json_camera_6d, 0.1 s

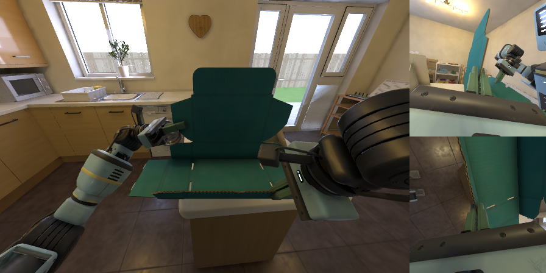R 155 122 294, -11 57 82, 0 -82 57, 2. L -66 -36 411, 93 -21 -29, -15 52 -84, 2. Base. Head 10 29. Camera 439, 0 -87 -49
{"right": {"position": [0.155, 0.122, 0.294], "rotation": [-0.994, -0.063, -0.093, -0.001, -0.821, 0.571], "gripper": 0.002}, "left": {"position": [-0.066, -0.036, 0.411], "rotation": [-0.330, -0.828, -0.454, -0.147, 0.520, -0.841], "gripper": 0.002}, "base": [0.000, 0.000, 0.000], "head": [0.172, 0.507]}

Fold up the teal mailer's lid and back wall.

{"right": {"position": [0.155, 0.128, 0.296], "rotation": [-0.994, -0.056, -0.097, -0.001, -0.859, 0.513], "gripper": 0.000}, "left": {"position": [-0.065, -0.007, 0.382], "rotation": [-0.329, -0.668, -0.668, -0.208, 0.741, -0.638], "gripper": 0.000}, "base": [0.000, 0.000, 0.000], "head": [0.172, 0.507]}
